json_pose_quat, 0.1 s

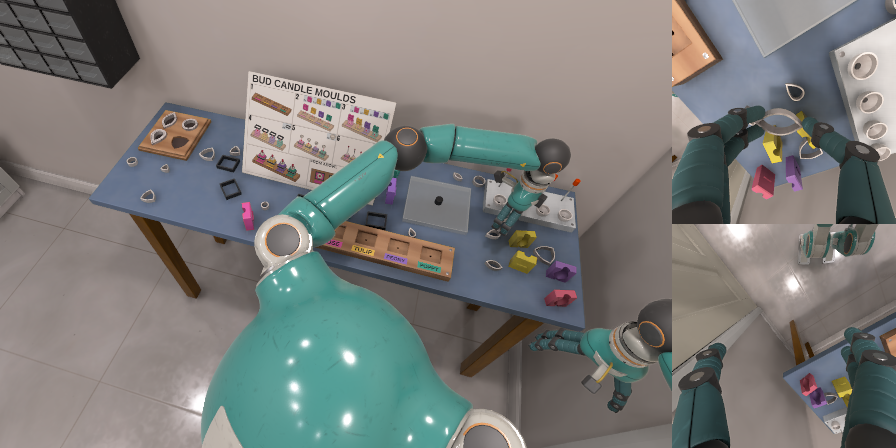R 332 -280 211, 0 0 -100, 0 100 0, 126, tips 0 -75 146, 12 74 147, -12 74 147. L 610 0 107, 0 -1 -100, 100 4 0, 41, tips 0 29 146, 12 -28 146, -12 -30 146. Base. Camera -112 -104 929, 39 39 -83, 74 -68 3
{"right": {"position": [0.332, -0.280, 0.211], "rotation": [0.001, 0.000, 1.000, 0.000], "gripper": 0.126, "thumb": [0.000, -0.075, 0.146], "index": [0.012, 0.074, 0.147], "middle": [-0.012, 0.074, 0.147]}, "left": {"position": [0.610, 0.000, 0.107], "rotation": [0.005, 0.694, 0.720, -0.005], "gripper": 0.041, "thumb": [0.000, 0.029, 0.146], "index": [0.012, -0.028, 0.146], "middle": [-0.012, -0.030, 0.146]}, "base": [0.000, 0.000, 0.000]}

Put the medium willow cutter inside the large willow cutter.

{"right": {"position": [0.332, -0.279, 0.211]}, "left": {"position": [0.613, 0.008, 0.081], "rotation": [0.004, 0.694, 0.719, -0.005], "gripper": 0.026, "thumb": [0.000, 0.026, 0.145], "index": [0.012, -0.026, 0.146], "middle": [-0.012, -0.026, 0.146]}}
